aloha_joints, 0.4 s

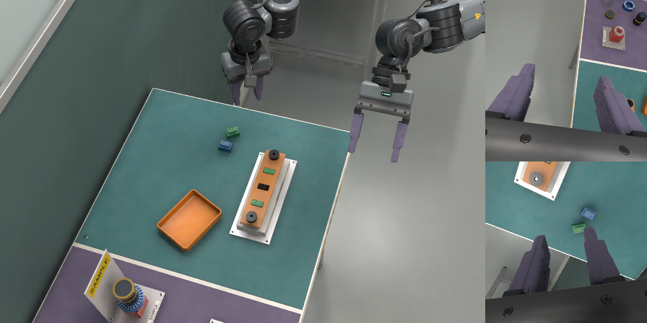R joints 12 3 -20 86 68 -94 96, 478 -219 232, 9 -2 -100, 59 -81 7, 40. L joints 36 26 -62 93 1 -65 -115, 622 88 346, 75 1 -66, 1 -100 0, 68. Torso joints 771. Base. Camera 1252 120 1302, -48 -23 -85, -32 94 -8
[0.630, 0.447, -1.088, 1.616, 0.013, -1.128, -2.009, 0.72, 0.206, 0.051, -0.356, 1.505, 1.186, -1.643, 1.672, 0.42, 0.771, 0.000, 0.000, 0.000]

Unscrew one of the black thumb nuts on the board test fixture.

[0.630, 0.447, -1.087, 1.615, 0.012, -1.126, -2.009, 0.72, 0.284, 0.058, -0.408, 1.397, 1.193, -1.737, 2.312, 0.42, 0.772, 0.000, 0.000, 0.000]
